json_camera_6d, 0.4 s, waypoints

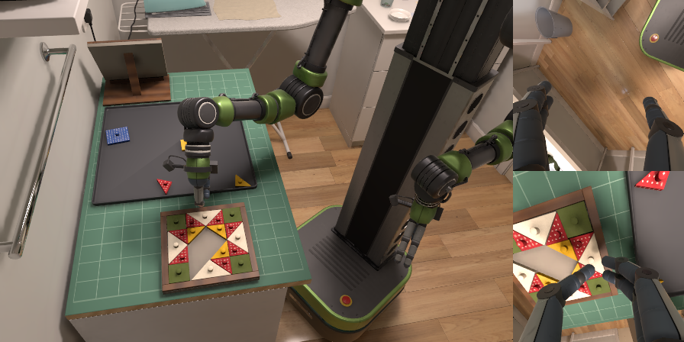R -144 70 1005, -4 69 73, -1 -73 69, 9, tips 0 -14 146, 12 13 146, -12 12 147. L 400 201 1002, -17 92 37, 53 -23 82, 126, tips 0 75 145, 12 -74 147, -12 -74 147. Base. Camera 870, 5 -68 -73
{"right": {"position": [-0.144, 0.070, 1.005], "rotation": [-0.999, -0.020, -0.035, -0.009, -0.728, 0.686], "gripper": 0.009, "thumb": [0.000, -0.014, 0.146], "index": [0.012, 0.013, 0.146], "middle": [-0.012, 0.012, 0.147]}, "left": {"position": [0.400, 0.201, 1.002], "rotation": [-0.832, -0.328, 0.447, 0.529, -0.230, 0.817], "gripper": 0.126, "thumb": [0.000, 0.075, 0.145], "index": [0.012, -0.074, 0.147], "middle": [-0.012, -0.074, 0.147]}, "base": [0.000, 0.000, 0.000]}

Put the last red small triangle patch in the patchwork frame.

{"right": {"position": [-0.220, 0.032, 1.060], "rotation": [-0.846, -0.415, 0.335, 0.531, -0.603, 0.595], "gripper": 0.010, "thumb": [0.000, -0.013, 0.146], "index": [0.012, 0.013, 0.147], "middle": [-0.012, 0.013, 0.147]}, "left": {"position": [0.400, 0.201, 1.002], "rotation": [-0.832, -0.327, 0.447, 0.530, -0.231, 0.816], "gripper": 0.126, "thumb": [0.000, 0.075, 0.145], "index": [0.012, -0.074, 0.147], "middle": [-0.012, -0.074, 0.147]}, "base": [0.000, 0.000, 0.000]}
